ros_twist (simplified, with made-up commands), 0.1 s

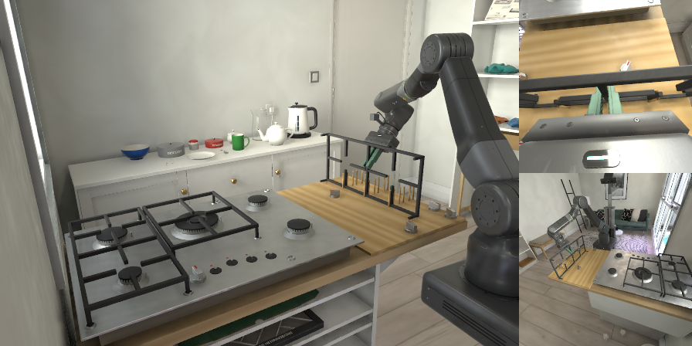R 614 -60 131, -6 65 -76, 100 10 0, 9. Base. Camera -428 799 519, 88 -37 -30, -40 -92 -4

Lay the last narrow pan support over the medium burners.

twist: {linear: {x: 0.001, y: -0.001, z: 0.150}, angular: {x: 0.00, y: 0.00, z: 0.00}}
gripper: {position: 0.000}
cmd_vel: {linear: {x: 0.000, y: 0.000}, angular: {z: 0.00}}
